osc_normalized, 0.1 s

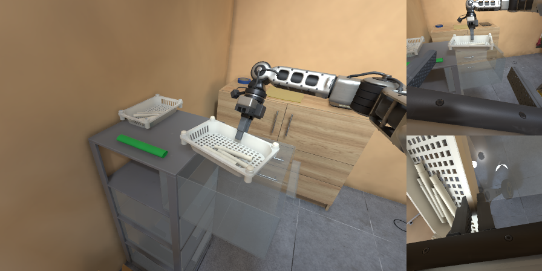R 384 -477 286, 6 49 -87, -23 -84 -49, 10. L 490 79 435, -21 -97 -7, -94 22 -25, 110. Camera 253 64 619, 37 -76 -52, -89 -46 4

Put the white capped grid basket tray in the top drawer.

[-0.026, 0.017, -0.014, -0.005, 0.000, 0.119, 1.00, 0.000, 0.000, 0.000, 0.000, 0.000, 0.000, -1.00]
